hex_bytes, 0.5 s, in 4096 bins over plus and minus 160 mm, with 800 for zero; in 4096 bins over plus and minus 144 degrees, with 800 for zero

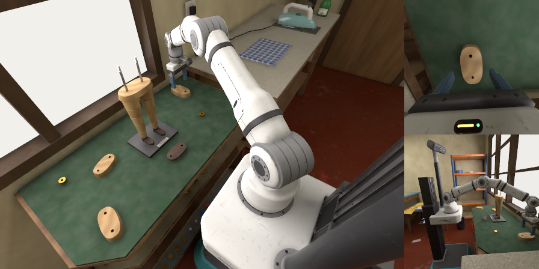R -136 600 915, 0 100 0, -58 0 -81, 83. Base. Camera 1443, -2 75 66, 100 2 0

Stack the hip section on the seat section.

802800A128017FD8003E1800800800
